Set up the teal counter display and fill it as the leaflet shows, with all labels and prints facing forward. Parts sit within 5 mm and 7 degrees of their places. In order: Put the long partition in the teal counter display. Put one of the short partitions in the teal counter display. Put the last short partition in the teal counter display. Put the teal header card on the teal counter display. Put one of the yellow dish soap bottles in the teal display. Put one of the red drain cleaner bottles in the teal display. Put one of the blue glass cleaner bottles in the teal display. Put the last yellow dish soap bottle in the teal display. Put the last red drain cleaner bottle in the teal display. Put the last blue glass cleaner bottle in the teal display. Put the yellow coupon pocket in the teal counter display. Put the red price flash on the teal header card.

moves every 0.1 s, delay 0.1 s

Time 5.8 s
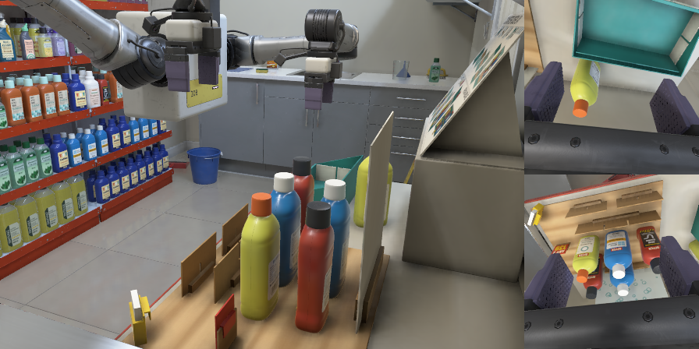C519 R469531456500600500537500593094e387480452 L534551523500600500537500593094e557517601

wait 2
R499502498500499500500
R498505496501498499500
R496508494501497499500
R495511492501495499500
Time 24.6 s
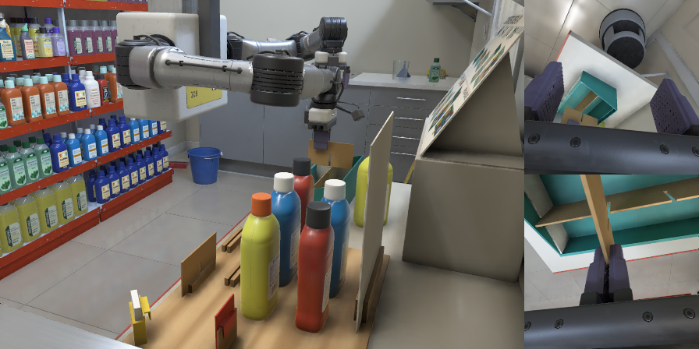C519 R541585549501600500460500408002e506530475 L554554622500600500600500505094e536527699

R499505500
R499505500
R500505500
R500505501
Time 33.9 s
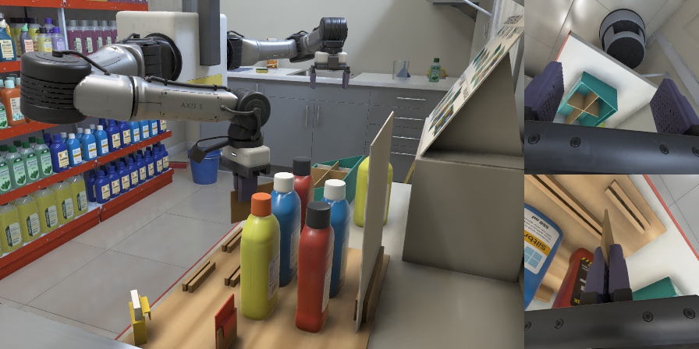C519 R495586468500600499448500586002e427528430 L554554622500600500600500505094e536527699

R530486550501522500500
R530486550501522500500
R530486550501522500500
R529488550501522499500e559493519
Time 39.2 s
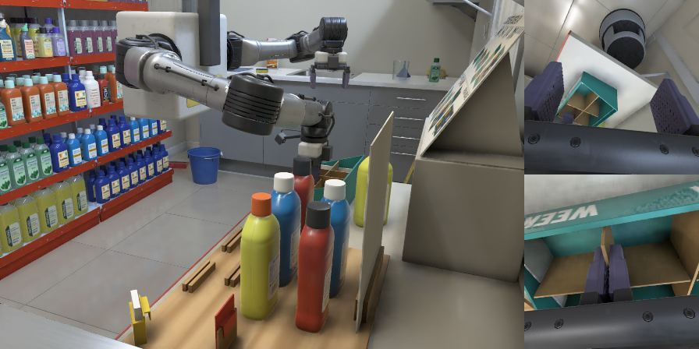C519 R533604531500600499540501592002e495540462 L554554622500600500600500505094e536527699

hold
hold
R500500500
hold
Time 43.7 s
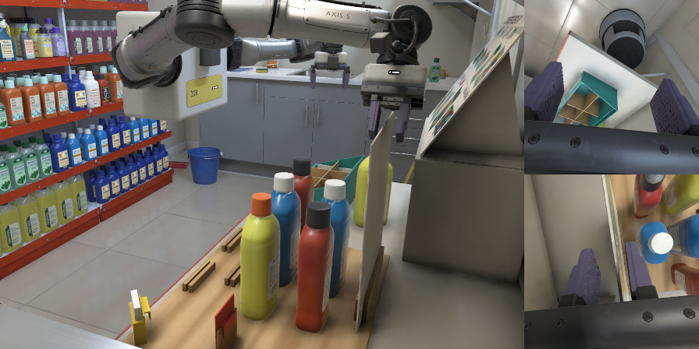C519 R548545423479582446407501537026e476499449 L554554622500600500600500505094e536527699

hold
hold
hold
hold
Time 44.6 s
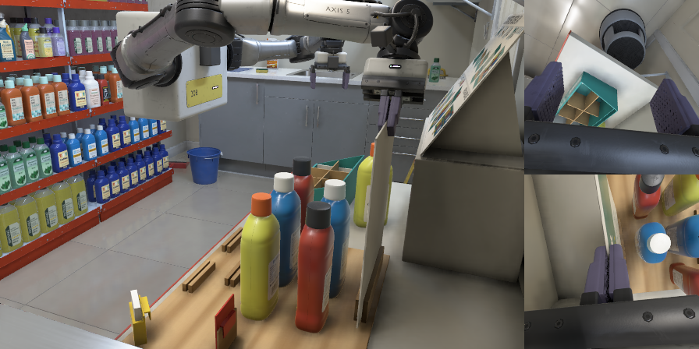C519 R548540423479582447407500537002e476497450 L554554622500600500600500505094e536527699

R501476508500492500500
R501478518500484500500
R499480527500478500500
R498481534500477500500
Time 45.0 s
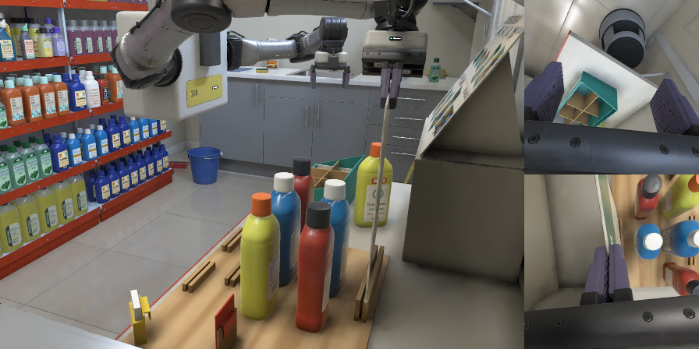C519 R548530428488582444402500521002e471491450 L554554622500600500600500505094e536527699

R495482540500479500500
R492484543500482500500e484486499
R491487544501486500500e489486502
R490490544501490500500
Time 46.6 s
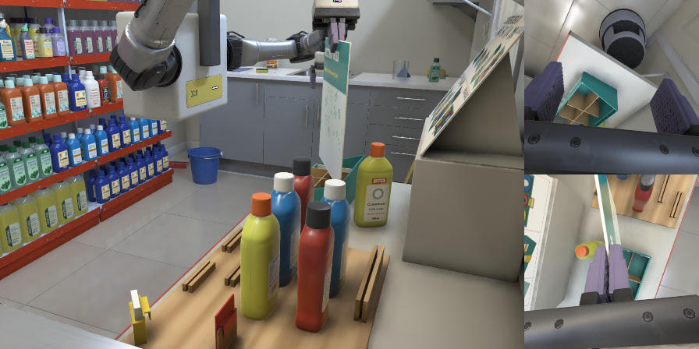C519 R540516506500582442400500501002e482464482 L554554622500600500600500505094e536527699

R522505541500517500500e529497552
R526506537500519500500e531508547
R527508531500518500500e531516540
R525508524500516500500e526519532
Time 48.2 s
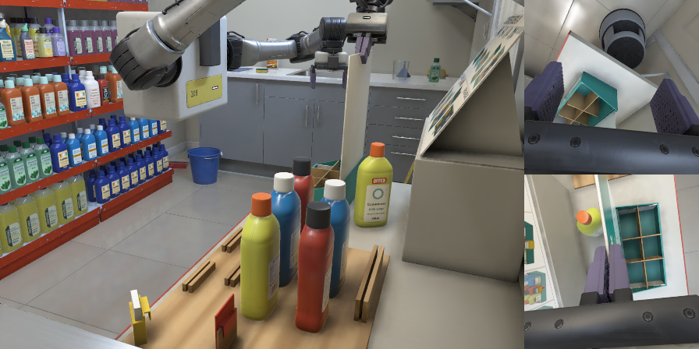C519 R558524527477582447408500540002e501473508 L554554622500600500600500505094e536527699

R500505500
R500505500
R500505500
R500505500
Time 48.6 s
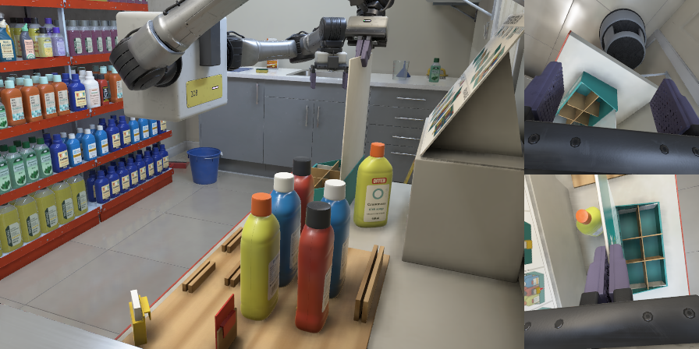C519 R558526527477582447408500540002e501474508 L554554622500600500600500505094e536527699

R499505500
hold
hold
hold
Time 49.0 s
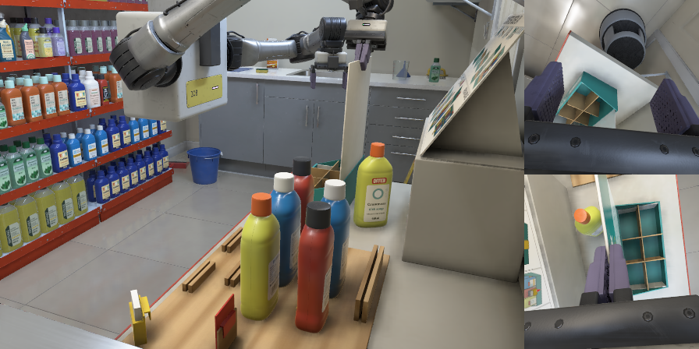C519 R558527527477582447408500540002e502474507 L554554622500600500600500505094e536527699

R500509501
R500518500501500500500
R500523500e505507499
R500525500
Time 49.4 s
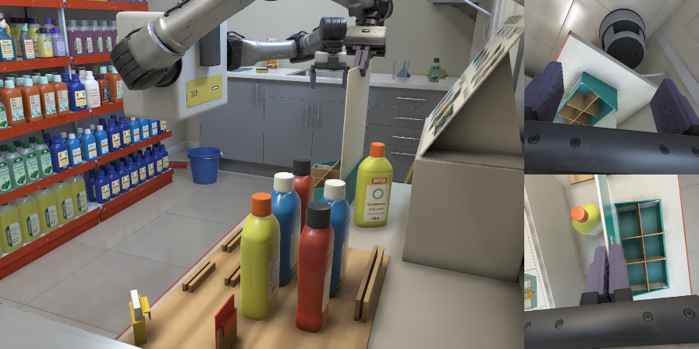C519 R558534527477582448408500540002e503477506 L554554622500600500600500505094e536527699

R500525501500500501500
R500524500
R499518500
R499512500
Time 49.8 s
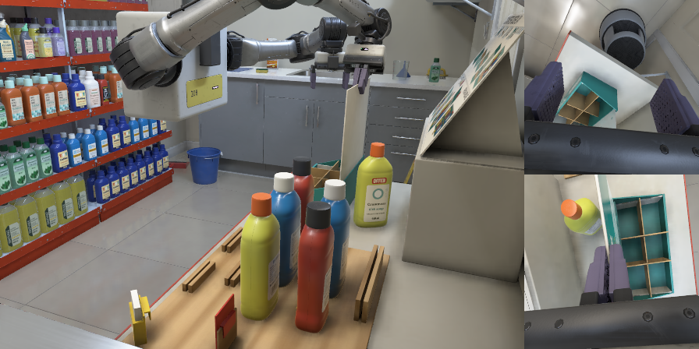C519 R558543528477582448408499540002e506481506 L554554622500600500600500505094e536527699

R500508500501500501500
R500505500501500501522
hold
hold
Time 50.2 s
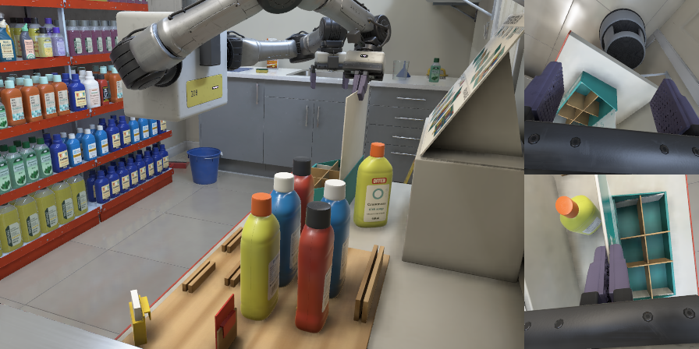C519 R558546528476582448408499540002e506482505 L554554622500600500600500505094e536527699

hold
R500501500
hold
R500498500
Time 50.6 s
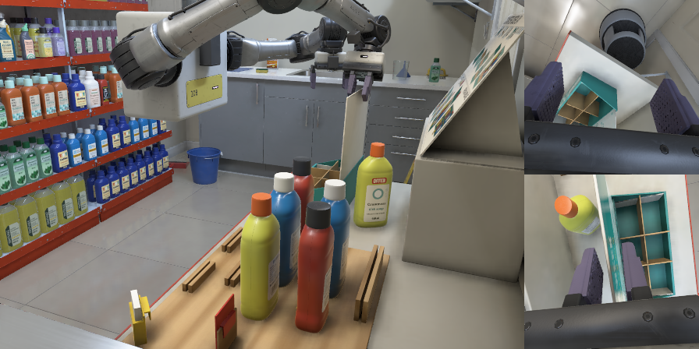C519 R558546528476582448408498540024e506483505 L554554622500600500600500505094e536527699

R500490500
R501481500500500500536e495490503
R509477496504497498500e493489498
R518479491510493496500e494494489
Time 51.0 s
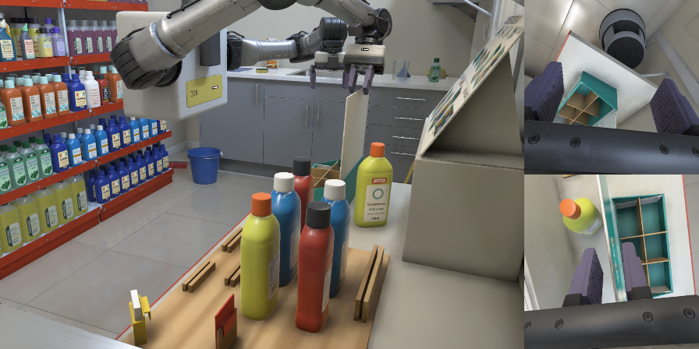C519 R559539527478584450408498538024e505479505 L554554622500600500600500505094e536527699

R530491484517488494500e497506477
R536505479523484493500e499517467
R524522473526482493500e494523450
R507532469528482494500e486527437
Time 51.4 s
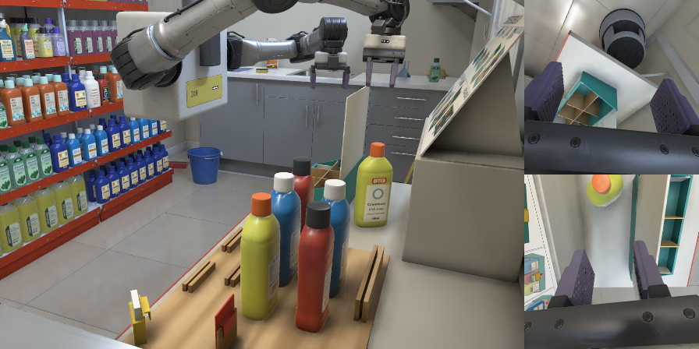C519 R572540519494597476401498517053e503485491 L554553622500600500600500505094e536527699

R494537467528482497500e480533434
R489536468527482499500e479538440
R489531472524485500500e481537453
R490526477520488501500
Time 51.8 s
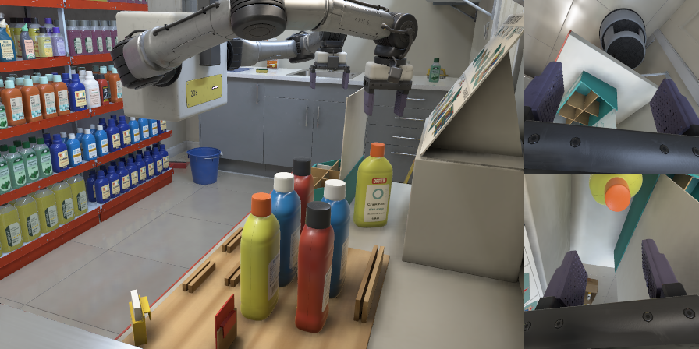C519 R569554506498599510400499493060e497496471 L554553622500600500600500505094e536527699

R493519484514491501500
R495511489509494501500
R498505495505497500500
R499502498
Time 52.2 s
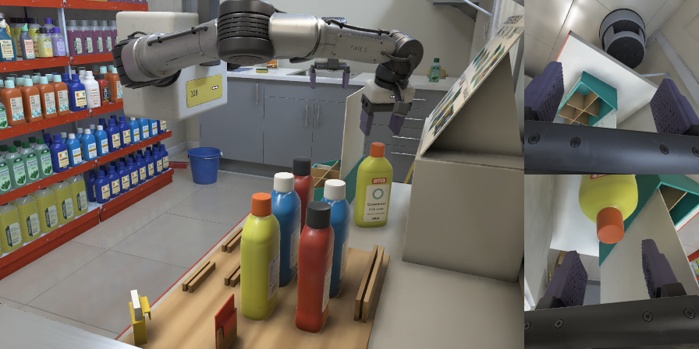C519 R566561500495596529402501481060e491508459 L554554622500600500600500505094e536527699

hold
hold
R501508500500500501500
R500517500
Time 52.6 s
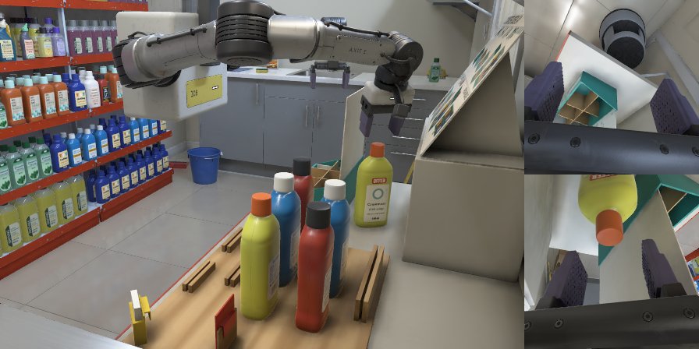C519 R566562500495596529402500481060e492509459 L554554622500600500600500505094e536527699

R500522500
R500523500499500500500e503508501
R500521500e503507501
R500517500500500500460e502508500
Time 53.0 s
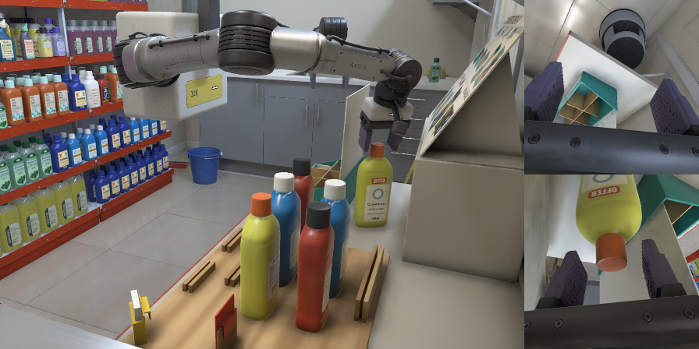C519 R566572500494596528402500481060e493513460 L554554622500600500600500505094e536527699

R500510500500500500460e501505500
R500503500500500500460e500501500
R500499500
hold
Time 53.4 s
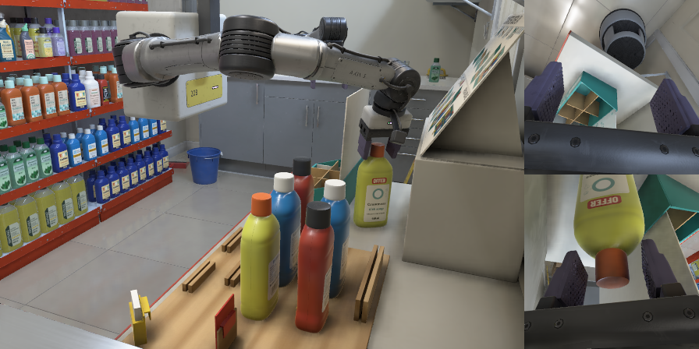C519 R566574500494596529402500481050e493514459 L554553622500600500600500505094e536527699

R500500500500500500460
R500500500500500500460
hold
R499499499
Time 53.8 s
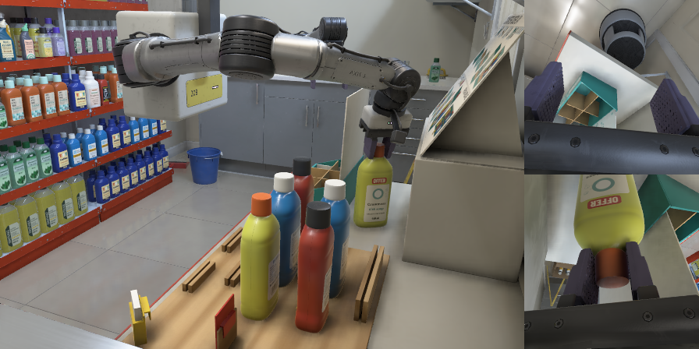C519 R566574500494596529402500481031e493514459 L554554622500600500600500505094e536527699

R497491496
R492482490
R484473480
R476468471e472482479
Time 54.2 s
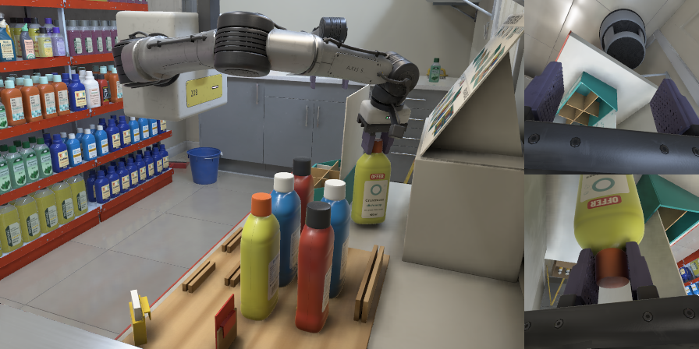C519 R562568496494596528402500481031e488511456 L554553622500600500600500505094e536527699

R468468470e464481476
R462470475e460485475
R456476485e458488476
R452480496e458490479
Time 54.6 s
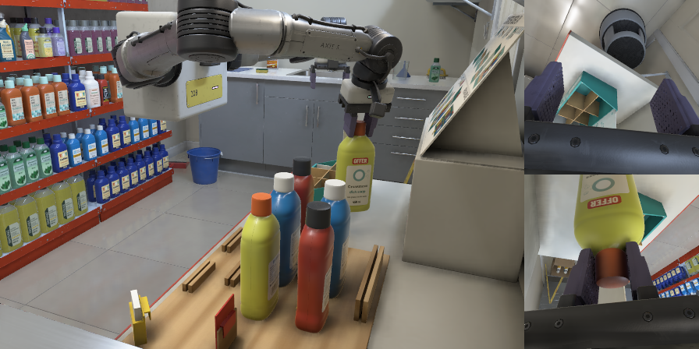C519 R546556485494596528402500481031e472505445 L554553622500600500600500505094e536527699

R452481509e462490484
R457479521500501500500e470489490
R473479532500510500500e485486498
R488483539500521500500e497484504
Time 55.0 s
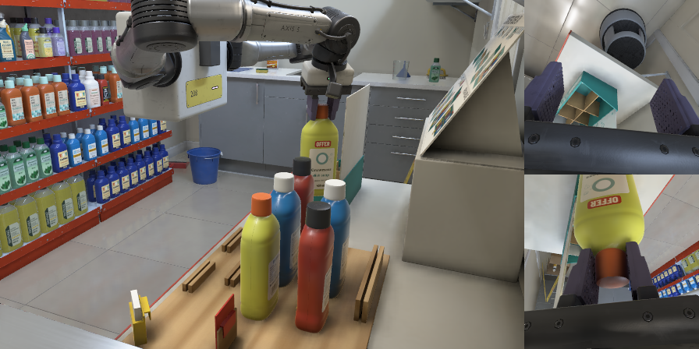C519 R528548493496596528401500487031e459500440 L554554622500600500600500505094e536527699

R502489539501528500500e507483509
R509495536501532500500e512482512
R513497533500533500500e516481515
R514498532500533500500e519479519
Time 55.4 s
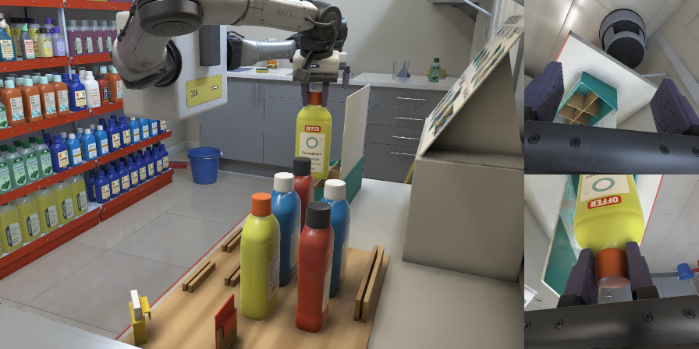C519 R530546507507596528403500526031e461494443 L554554622500600500600500505094e536527699

R515498532500533500500e520477522
R514499531500533500500e520475525
R513499530500533500500e521473529
R513498530501533500500e521472533
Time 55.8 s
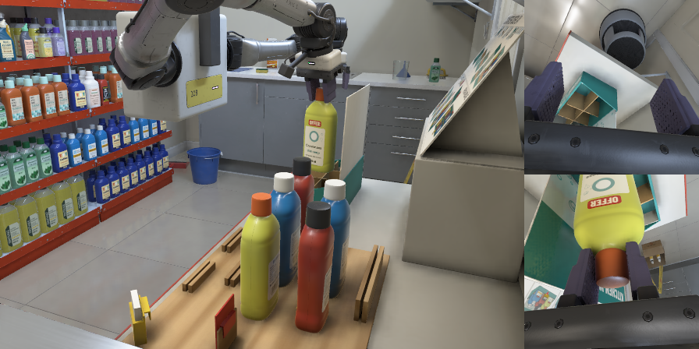C519 R537546522521596520432500573031e472482456 L554554622500600500600500505094e536527699

R513498530500533500500e521472538
R514499530500533500500e521473542
R515500530500533500500e522476546
R517500530500533500500e523479549
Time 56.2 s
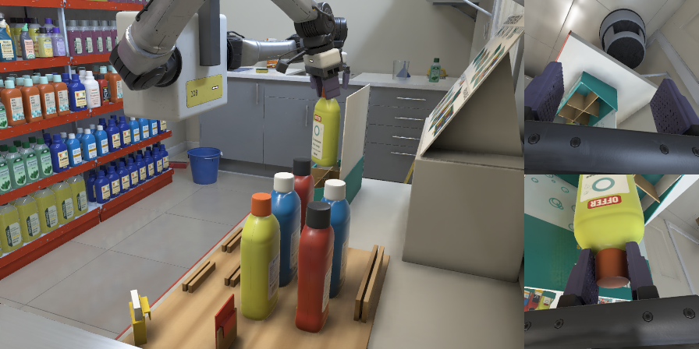C519 R543546535528596507475500597031e482471474 L554554622500600500600500505094e536527699

R520502531500533500500e524484553
R523504531500532500500e524491554
R526507529500530499500e524498552
R526509526500527499500e523504547
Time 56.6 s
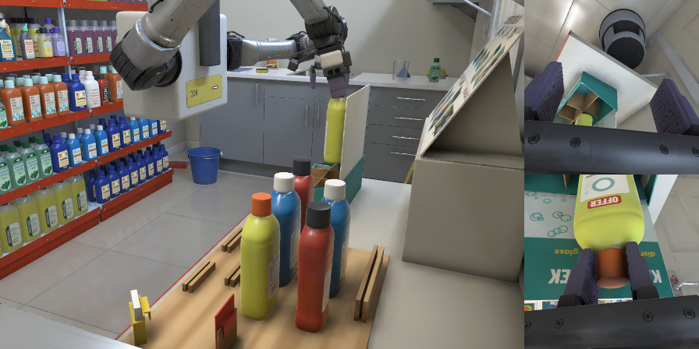C519 R553549549528596494523500597031e492467497 L554554622500600500600500505094e536527699

R522511518500518500500e519509533
R517510510500509500500e514510519
R509506503500504500500
hold
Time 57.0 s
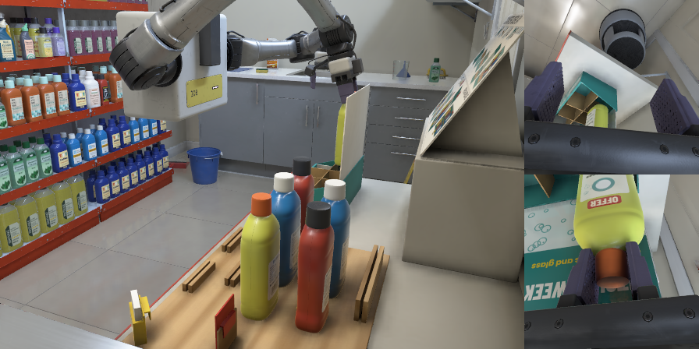C519 R560553554527596488540500592031e499470507 L554554622500600500600500505094e536527699

hold
hold
R499507500500499499500
R499516500
R499522500500499500500
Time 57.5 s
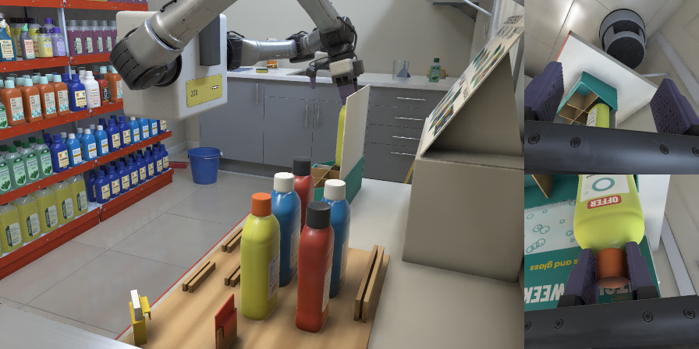C519 R560556554528595489540500592031e500471507 L554554622500600500600500505094e536527699

R499524500
R500525500
R500524500
R500517500e508514498
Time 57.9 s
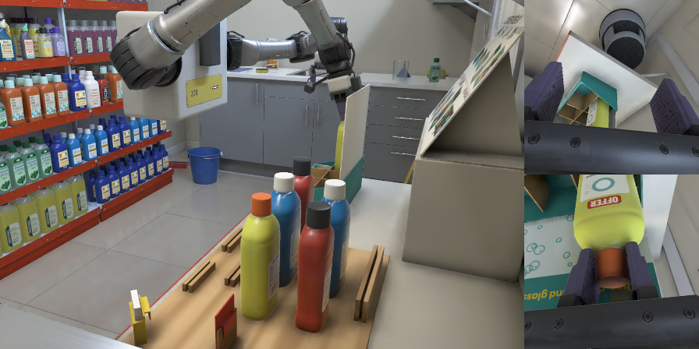C519 R560566554528595489539500592031e503475508 L554554622500600500600500505094e536527699

R500511500e507513495
R500506500
R500504500
R500503500
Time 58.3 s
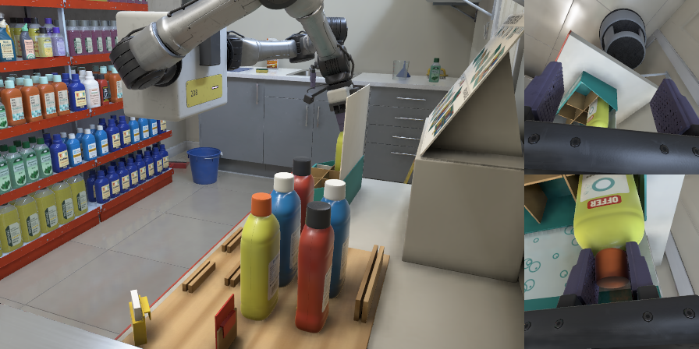C519 R560572554527596489539500592031e506481507 L554554622500600500600500505094e536527699

R500503500500500500521
hold
hold
hold
